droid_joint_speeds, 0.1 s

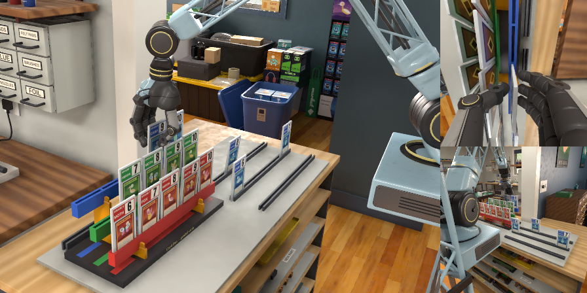R joints -18 35 5 92 -7 50 32, 748 263 245, 8 -1 -100, 99 -10 8, 14, tips 0 -20 176, 30 18 178, 0 17 178, -30 18 178. Torso joints 583. Base. Camera 92 1245 743, 39 -83 -40, -89 -45 5

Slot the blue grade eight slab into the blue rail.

[0.01, -0.13, 0.01, -0.06, 0.02, 0.19, -0.02, 0.86, 0.000, -0.021, 0.000, 0.000, 0.021, 0.000, 0.000, 0.019, 0.000, 0.000, 0.020, 0.000, -0.001, 0.000, 0.000, 0.00]
